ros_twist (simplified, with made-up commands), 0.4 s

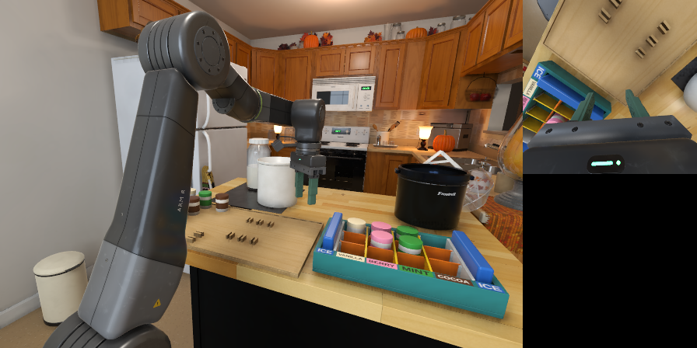R 557 151 124, 0 0 -100, 24 97 0, 57. Base. Camera 66 -331 337, 56 80 -22, 82 -57 2

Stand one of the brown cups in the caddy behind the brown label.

twist: {linear: {x: -0.080, y: 0.228, z: 0.001}, angular: {x: 0.00, y: 0.00, z: 0.00}}
gripper: {position: 0.057}
cmd_vel: {linear: {x: 0.000, y: 0.000}, angular: {z: 0.000}}
